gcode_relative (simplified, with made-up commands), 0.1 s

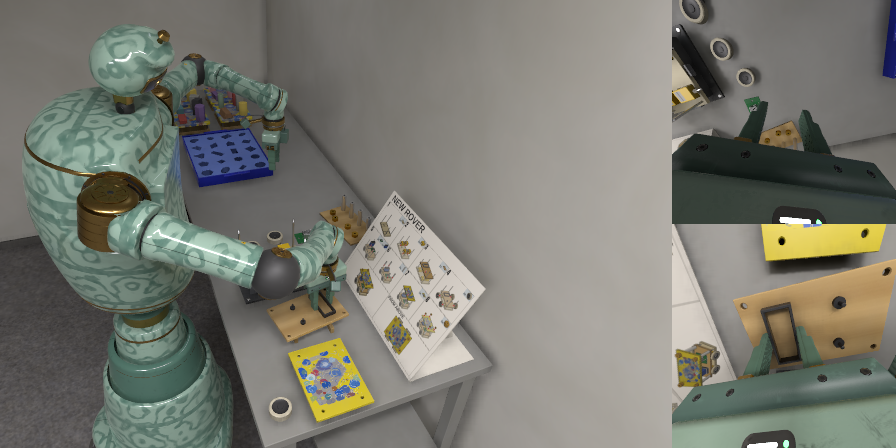R 473 -103 74, 0 0 -100, -91 -41 0, 34. L 371 370 226, 0 -1 -100, 26 97 0, 45. Base. Camera 326 -1008 1008, 15 79 -59, 99 -14 6

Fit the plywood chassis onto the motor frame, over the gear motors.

T1 G91 G1 X-8.1 Y5.8 Z15.6 A0.2 B0.2 C8.6 S19.8
